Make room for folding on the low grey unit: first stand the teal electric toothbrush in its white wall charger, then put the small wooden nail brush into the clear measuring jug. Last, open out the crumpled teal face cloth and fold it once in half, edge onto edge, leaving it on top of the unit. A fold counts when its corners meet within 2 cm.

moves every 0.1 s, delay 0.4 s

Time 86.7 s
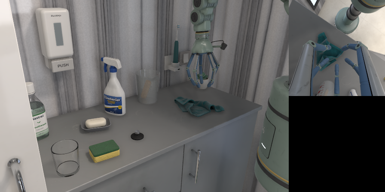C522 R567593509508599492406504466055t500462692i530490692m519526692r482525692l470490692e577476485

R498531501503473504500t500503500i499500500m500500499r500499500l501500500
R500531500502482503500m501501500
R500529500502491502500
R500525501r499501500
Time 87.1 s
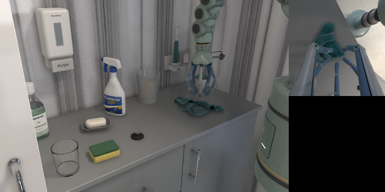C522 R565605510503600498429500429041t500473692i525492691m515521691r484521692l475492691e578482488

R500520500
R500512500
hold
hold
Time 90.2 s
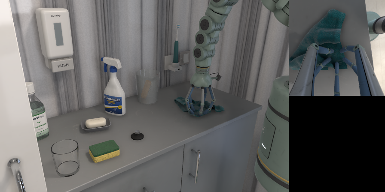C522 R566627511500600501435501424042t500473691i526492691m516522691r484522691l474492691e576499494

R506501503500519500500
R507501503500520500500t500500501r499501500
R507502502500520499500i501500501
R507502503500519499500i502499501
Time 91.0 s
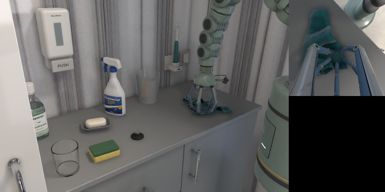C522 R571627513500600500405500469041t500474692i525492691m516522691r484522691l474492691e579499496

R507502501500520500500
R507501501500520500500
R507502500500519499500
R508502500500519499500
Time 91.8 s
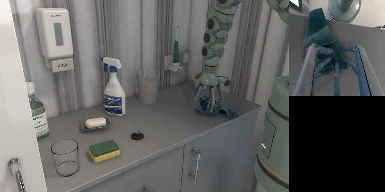C522 R577627514500600500403500524042t500473691i526492692m516522691r484522691l474492691e582499497

R508501500499519500500
R508502499500519499500t500499500l498499501
R508502499500520499500
R508501498500520500500m501501501
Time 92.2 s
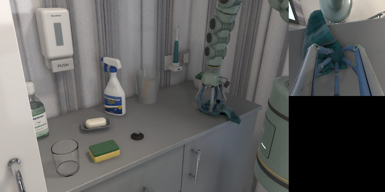C522 R580627515500600500413500550042t500473692i526492692m516522691r484522692l474492691e584499497

R509501498500519500500
R509501497500519500500i502499500
R509502496500520500500
R509502494500519499500r500501500
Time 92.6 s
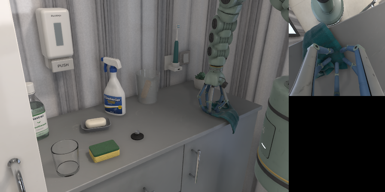C522 R583627514500600499431500572042t500473692i526492692m516522691r484522692l474492691e585499497

R510501491500519499500t500499500i501500500
R511502489499519500500
R511502489499520500500
R510502490500520500500
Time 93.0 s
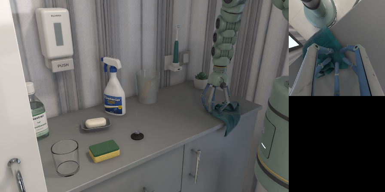C522 R586627513500600500453500588042t500473692i527491691m516522692r484522692l475492691e587498496

R510502489500519499500m500500499
R511502489499519499500r499501500
R510502489499518499500l497499501
R509501491500516500500
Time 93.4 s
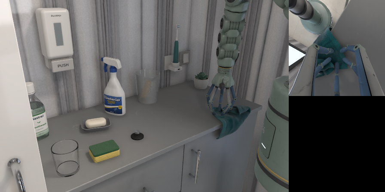C522 R591627509499600500480500598042t500472692i526491691m516522692r484522692l474492692e590497496

R505501494500509500500i500500501
Rm500501501
hold
Rt500500499
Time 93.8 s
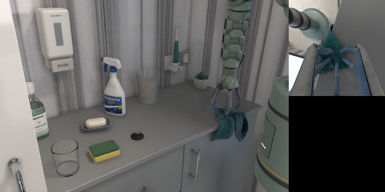C522 R595627505500600500505500600042t500472691i526491691m516522691r484522691l475492691e592497495

Rt500500499
Rt500500501
R500502500500500500500t500500501l497499501
Rt500501500i496501499m498497499r502497499l503501499
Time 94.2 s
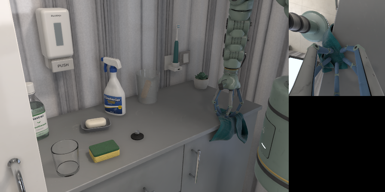C522 R595627504500600500508500600042t500473691i526492692m516522691r484522691l474492692e593497495

Rt500506498i488504497m493491497r507491497l511504497
Rt500505498i490503497m494492497r506492497l510503497
R500501500t500502499i495502499m497496499r503496499l505502499
Rt500500501m500500501r500500501
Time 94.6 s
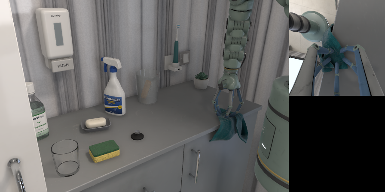C522 R595627504500600500508500600041t500473691i525492692m516522691r484522691l475492691e593497495

Ri501500501r499502502l499500501
Rt500499501i502499501m501501501l499500501
Rt500500501i501500501
hold
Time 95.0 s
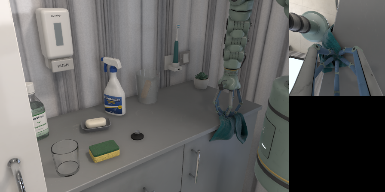C522 R595627504500600499508501600028t500477690i517495689m511515689r489515689l482494689e593497495

Ri501500501
Ri500500501m500500501l500500501
hold
hold
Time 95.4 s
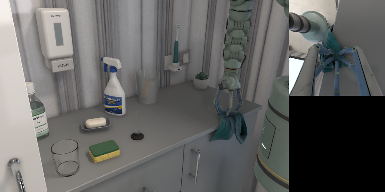C522 R595627504500600499508501600029t500477691i517494690m511516690r488516690l482494690e593497495

R500501501500502500500t500501499
R500501500500508500500t500501500
R500502500500514500500
R501501500500517500500
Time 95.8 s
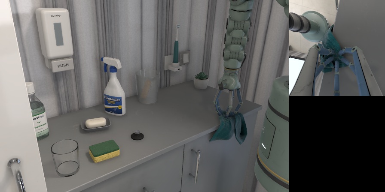C522 R595627504500600499508501600029t500477692i517494691m511515691r488516690l482494691e593497495

R501501500500518500500
R500502500500519500500r500500501l501500500
R500502499500519500500
R501501499500519499500
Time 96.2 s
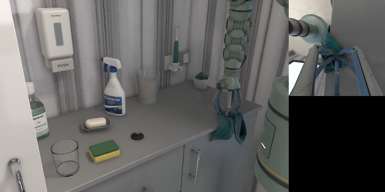C522 R595627504500600499525501597028t500478691i517494691m511516691r488516690l482494691e592497495

R501501499500519499500
R500502499500518500500t500501500m500499500
R500502499500515500500
R500502499500509500500
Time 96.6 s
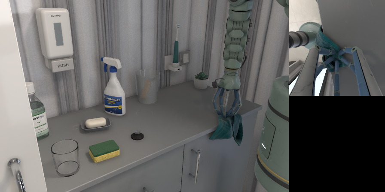C522 R596627504500600500549500587028t500478691i517494691m511516691r489516691l483494691e591497494

R500502499500504500500i499500500
Rr500499500
hold
hold
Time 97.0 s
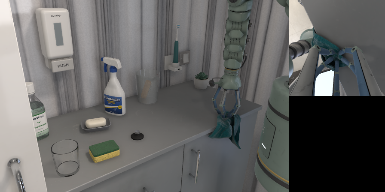C522 R596627504500600500566500575027t500479691i517494691m511515691r489516691l483494691e590497493

hold
hold
hold
hold
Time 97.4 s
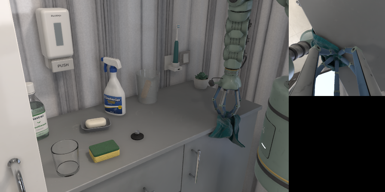C522 R596627504500600500567500574027t500479691i517495691m511515691r489515691l483494691e590497493

hold
hold
hold
hold
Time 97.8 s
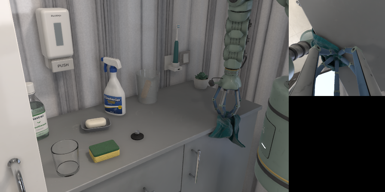C522 R596627504500600500567500574027t500479691i517495691m511515691r489515691l483494691e590497493

hold
hold
R496502495
R491502489
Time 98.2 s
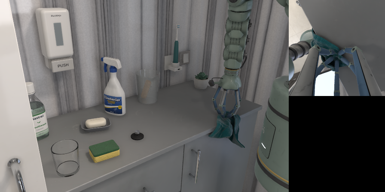C522 R596627504500600500567500574027t500479691i517495691m511515691r489515691l483494691e590497493

R486502484
R485501483
R485502484
R486502485
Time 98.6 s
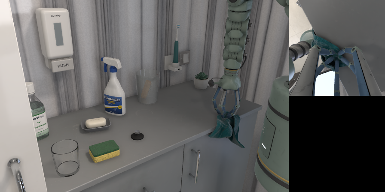C522 R594627502500600500567500574026t500479691i516495691m511515691r489515691l483495691e589497492

R489502489
hold
hold
hold
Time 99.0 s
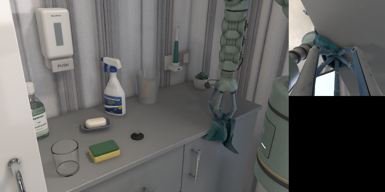C522 R588627496500600500567499574026t500480691i516495691m511515691r489515691l483495691e584496488

hold
hold
hold
hold
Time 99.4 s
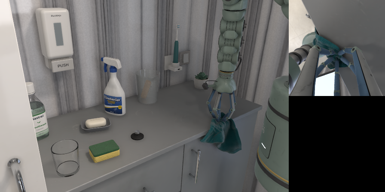C522 R587627495500600500567500574026t500480691i516495691m511515691r489515691l483495691e583496488

hold
hold
hold
hold
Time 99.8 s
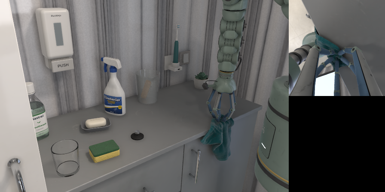C522 R587627495500600500567500574026t500480691i516495691m511515691r489515691l483495691e583496488

hold
hold
hold
hold
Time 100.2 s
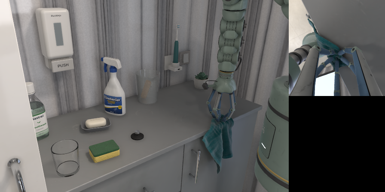C522 R587627495500600500567500574026t500480691i516495691m511515691r489515691l483495691e583496488

hold
hold
hold
hold
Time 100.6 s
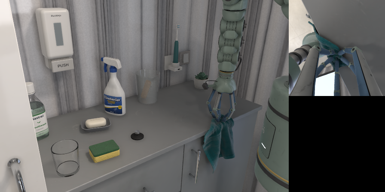C522 R587627495500600500567500574026t500480691i516495691m511515691r489515691l483495691e583496488

hold
hold
hold
hold
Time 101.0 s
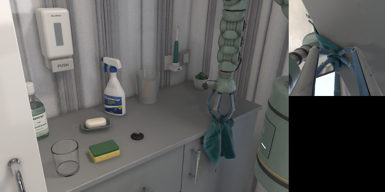C522 R587627495500600500567500574026t500480691i516495691m511515691r489515691l483495691e583496488

hold
hold
hold
hold
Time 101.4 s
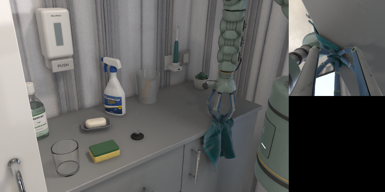C522 R587627495500600500567500574026t500480691i516495691m511515691r489515691l483495691e583496488

hold
hold
hold
hold
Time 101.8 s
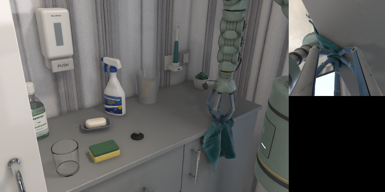C522 R587627495500600500567500574026t500480691i516495691m511515691r489515691l483495691e583496488

R499502499500498500500
R498501501500493500500
R498502503499487500500
R498502505499484500500l501500500
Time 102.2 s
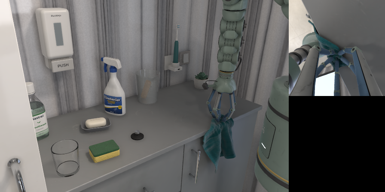C522 R587627495500600500567500574026t500480691i516495691m511515691r489515691l483495691e583496488

R498502505500483501500
R498502506500483501500
R497501506500483500500
R497502506500482500500
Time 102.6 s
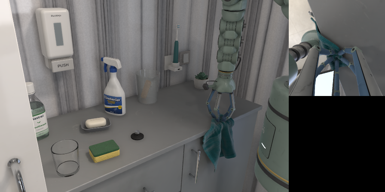C522 R586627495500600500555500584026t500479691i516495691m511515691r489515691l483494691e583497488

R498502506500482500500
R498501509500483500500
R496501512500483500500
R494502515500482501500
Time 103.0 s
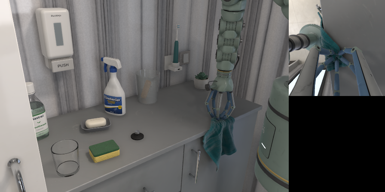C522 R585627498500600500533500595025t500479691i516495691m510514691r489515691l483495691e583497489

R493502518500483501500
R492501519500484500500
R492501520501486500500
R492502519501487501500
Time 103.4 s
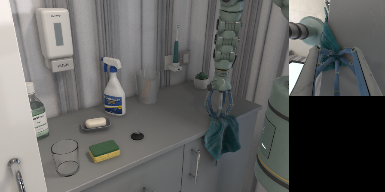C522 R584627502500600499508501600025t500479691i516495691m510514691r490514691l483495691e582497491

R495502516500489500500
R497502510500493500500
R498502504
hold
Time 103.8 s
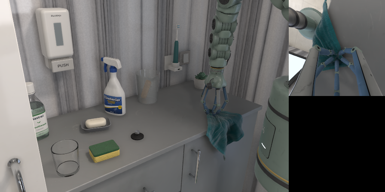C522 R580627510500600499488501599025t500479691i516495691m510514691r490514691l483495691e581499493

hold
Rm500500501
hold
hold
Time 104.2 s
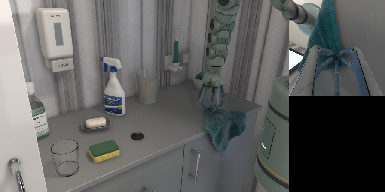C522 R580627513500600499482501598025t500479691i516495691m510514690r490514691l484495691e581500494

Rt500501500
hold
hold
hold
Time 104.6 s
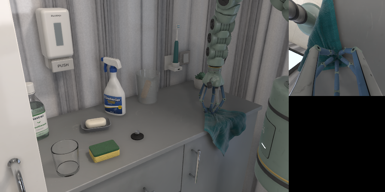C522 R580627513500600500482500598025t500479691i516495691m510514691r490514691l484495691e581499494

hold
hold
hold
hold
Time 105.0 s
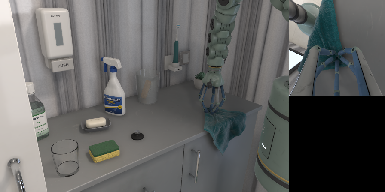C522 R580627512500600500482500598024t500480691i516495691m510514691r490514691l484495691e581499494

hold
hold
hold
hold
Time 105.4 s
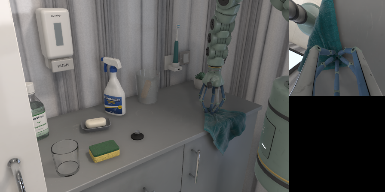C522 R580627513500600500482500598024t500480691i516495691m510514691r490514691l484495691e581499494

hold
hold
hold
hold
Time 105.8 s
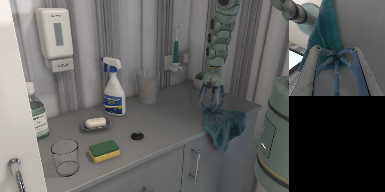C522 R580627513500600500482500598024t500480691i516495691m510514691r490514691l484495691e581499494

hold
R496502506
R491501513500501500500
R487501519
R486501522
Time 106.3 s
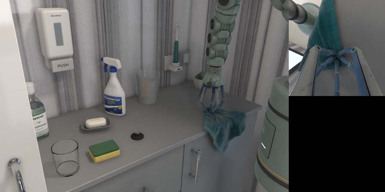C522 R580627513500600500482500598024t500480691i516495691m510514691r490514691l484495691e581499494

R485502523
R485502523500501501500
R485502523
R485501524501501501500
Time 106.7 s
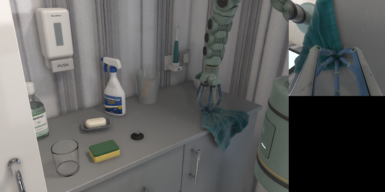C522 R576627518500600500483500598024t500480691i516495691m510513691r490514691l484495691e580502496

R484502524501501501500
R485502522i499500500
R485501524500501501500
R485502524
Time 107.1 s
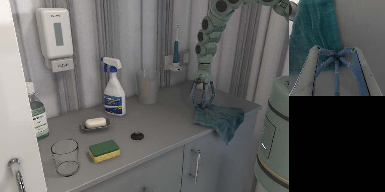C522 R570627528500600499484501599024t500480691i516495691m510513691r490514691l484495691e581506501

R485502523501501500500
R485502523501501500500
R484502523
R485502524501501501500
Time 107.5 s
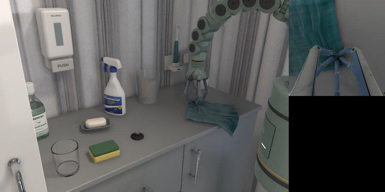C522 R564627537500600499485501599024t500480691i515495691m510513691r490514691l484495691e583512508

R486502521
R487502519500501500500
R491502513
R497503506
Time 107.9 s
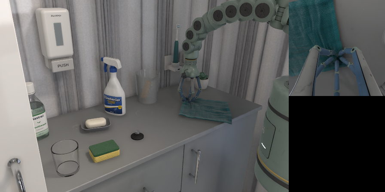C522 R557627547500600499486501599023t500480691i515495691m509513691r490514691l484495691e583520513

R499501502501500500500r500500501
hold
R501502499
Rl501500500
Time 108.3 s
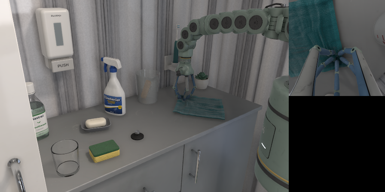C522 R553627554500600499487501599023t500480691i515495691m509513691r490514691l484495691e581527516

R500498499t500499500i502499501m501502500r499501500l499500501
R500488500t500484502i517494503m510514502r490514502l484495503
R500476500t500462502i539487502m523532502r477532502l462488502
R501463498t500454500i547485500m529539500r472539500l453485500
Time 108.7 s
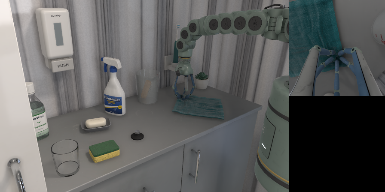C522 R553627554500600500487500599023t500480691i515495691m510513691r490514691l484495691e581527516

R503456494498498501500i535489498m521529498r479529498l465489498
R507451486496496501500m511515498
R512451476494493502500e514454489
R515449469492491502500
